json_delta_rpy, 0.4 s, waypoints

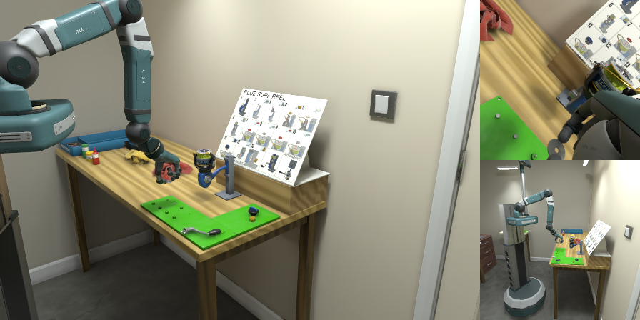R 402 264 916, 1 0 -100, 81 59 1, 10, tips 18 29 107, 18 63 109, 6 45 65. Base. Camera 419 -990 1391, 17 94 -30, 98 -18 0

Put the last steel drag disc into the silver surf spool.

{"arm": {"position": {"x": 48.8, "y": 37.6, "z": 96.4}, "rotation": {"roll": -0.2, "pitch": 0.4, "yaw": 0.0}, "grip": 0.00, "thumb": {"thumb_x": -0.5, "thumb_y": 2.7, "thumb_z": -2.0}, "index": {"index_x": 1.0, "index_y": -5.7, "index_z": -2.5}, "middle": {"middle_x": 0.0, "middle_y": 0.0, "middle_z": -0.1}}}
